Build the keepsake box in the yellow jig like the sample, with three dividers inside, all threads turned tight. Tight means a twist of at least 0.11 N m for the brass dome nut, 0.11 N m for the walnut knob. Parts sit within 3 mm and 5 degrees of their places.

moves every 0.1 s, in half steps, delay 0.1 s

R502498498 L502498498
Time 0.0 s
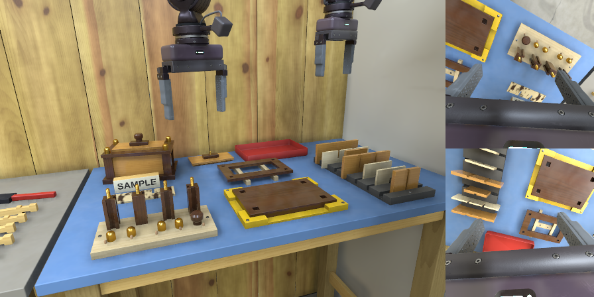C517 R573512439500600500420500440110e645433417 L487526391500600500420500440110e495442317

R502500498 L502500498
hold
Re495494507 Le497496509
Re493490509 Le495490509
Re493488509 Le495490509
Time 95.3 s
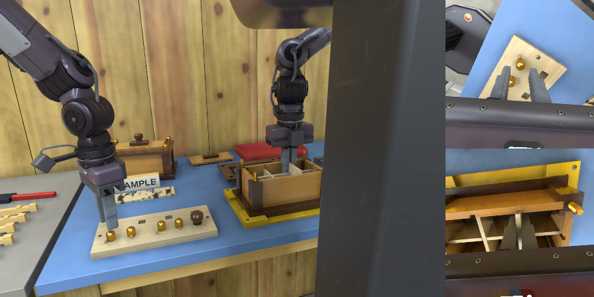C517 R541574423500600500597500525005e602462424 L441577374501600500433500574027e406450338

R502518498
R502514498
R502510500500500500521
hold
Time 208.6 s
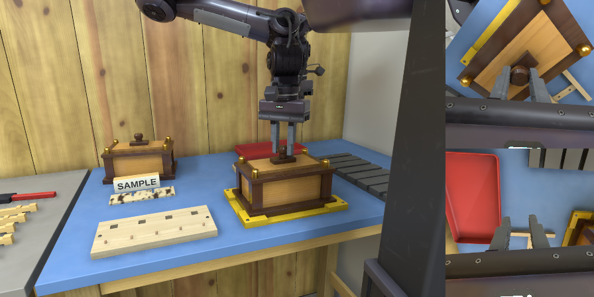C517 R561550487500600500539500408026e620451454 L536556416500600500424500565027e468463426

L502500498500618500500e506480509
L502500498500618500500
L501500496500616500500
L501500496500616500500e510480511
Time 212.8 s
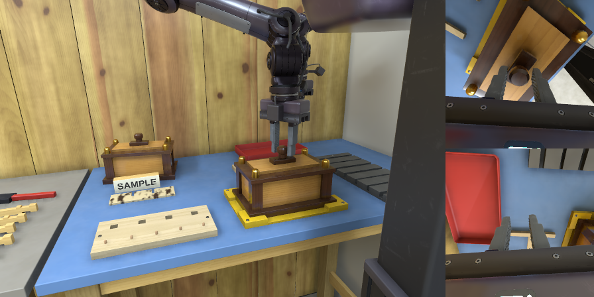C517 R561550487500600500539500408026e620451454 L536557416500600500577500436036e470458429

L502500498500384500500
L502498498500382502500
L502498498500384502500e497514494
L502500498500384500500
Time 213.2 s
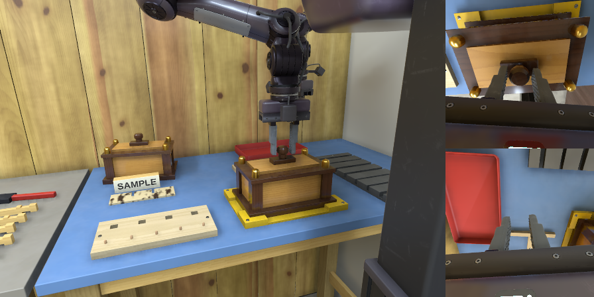C517 R561550487500600500539500408026e620451454 L536557416500600500598500520036e468463427

L502500498500382500500e500496500
L502498498500384502500e505492507
L504498497500384500500e500502498
L503500495500382500500e500494502
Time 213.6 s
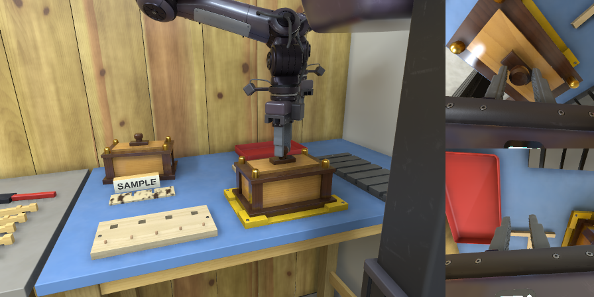C517 R561550487500600500539500408026e620451454 L536557416500600500546500589036e468463426

L502498498500384500500
L502498500500384500500e497506494
L502500498500382500500e503494504
L502498498500384502500
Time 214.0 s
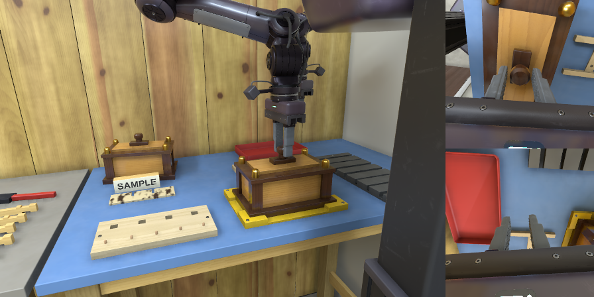C517 R561550487500600500539500408026e620451454 L536557416500600500458500591036e467464426

L502498498500384500500e497506494
L502500498500390500483
L502500498500428500500
L502498498500466500500
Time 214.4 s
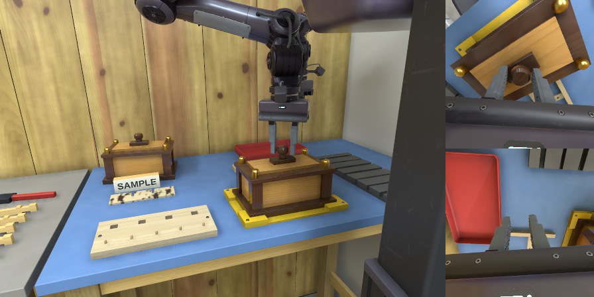C517 R561550487500600500539500408026e620451454 L536557416500600500405500531036e467465425

L502498498500488500500
hold
hold
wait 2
L502500498502550500490
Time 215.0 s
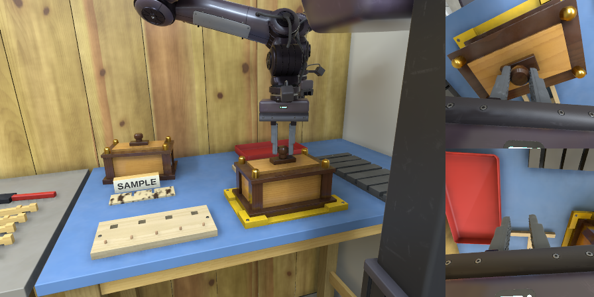C517 R561550487500600500539500408026e620451454 L536557416500600500403500522027e467465425

L502500498500600500500e506484509
L502502498500616502500
L502502498500616500500e510480513
L502502498500616500500
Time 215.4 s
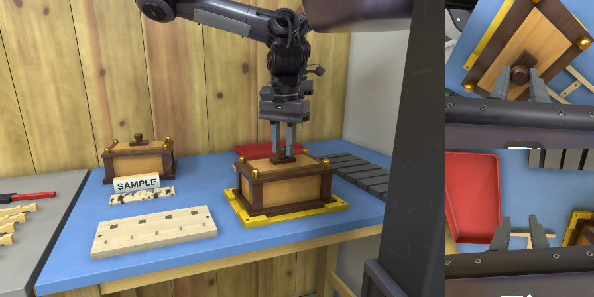C517 R561550487500600500539500408026e620451454 L536557416500600500432500574027e468463426

L504502497500616500500
L504502497500616500500e510480513
L502502498500618500500
L502502498500618500500
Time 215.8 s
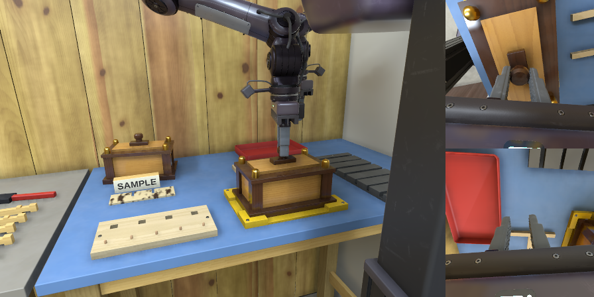C517 R561550487500600500539500408026e620451454 L536557416500600500515500599027e470459429

L502502498500616500500e514476512
L502502498500616500500
L502502498500616500500
L502502498500618500500
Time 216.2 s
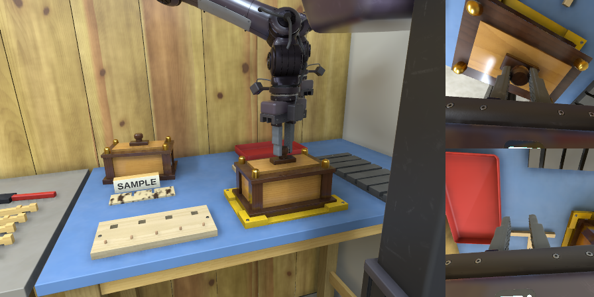C517 R561550487500600500539500408026e620451454 L536557416500600500587500550027e473453432

L502502498500618500500e514476512
L502502498500616500500e507486507
L502502498500616500500e504498499
L501502496500616500500e498500500
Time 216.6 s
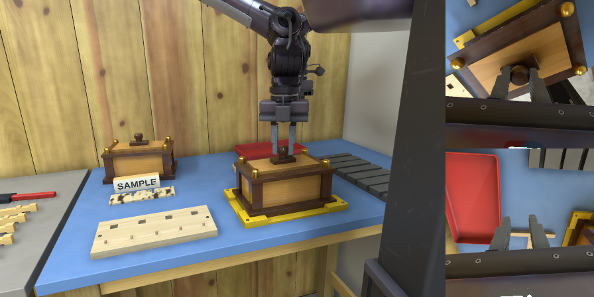C517 R561550487500600500539500408026e620451454 L536557416500600500593500463027e475449434

L502502498500616500500e497506496
L502502498500618500500
L502502498500618500500e498498500
L502502498500616500500
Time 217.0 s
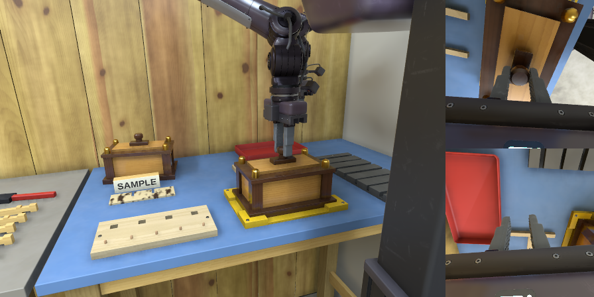C517 R561550487500600500539500408026e620451454 L536557416500600500529500404027e476449434

L502502498500616500500e498502498
L502502498500618500500e493506497
L502502498500616500500
L502502498500616502500
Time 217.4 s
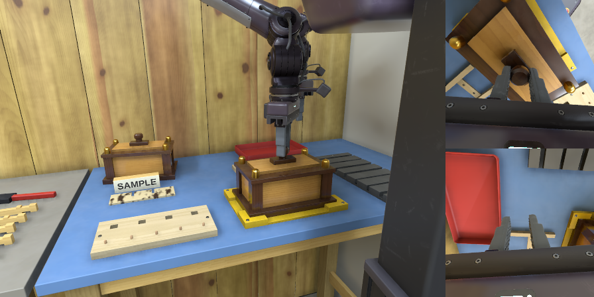C517 R561550487500600500539500408026e620451454 L536557416500600500443500418027e475449434

L502502498500610500510
L502502498500572500509
L502502498500534502500
hold
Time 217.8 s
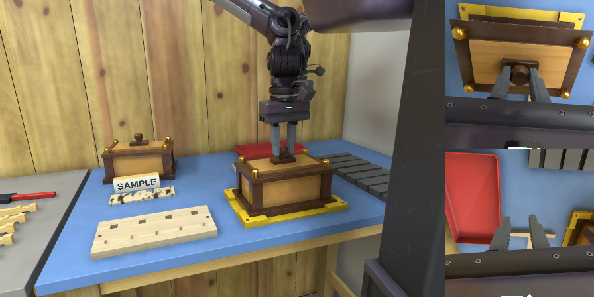C517 R561550487500600500539500408026e620451454 L536557416500600500402500478027e478445435

L502502498500502500500
hold
hold
hold
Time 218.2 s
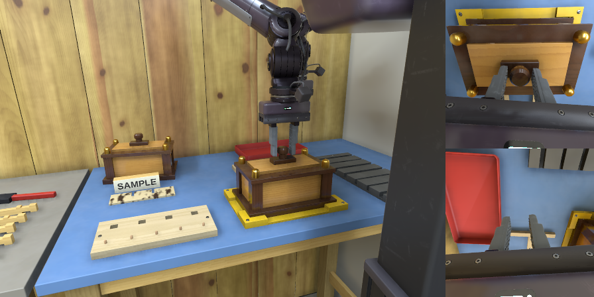C517 R561550487500600500539500408026e620451454 L536557416500600500401500484036e479445436

L502498498
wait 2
L502498498500450500500
L502498498500400500500
L502498498500384500500
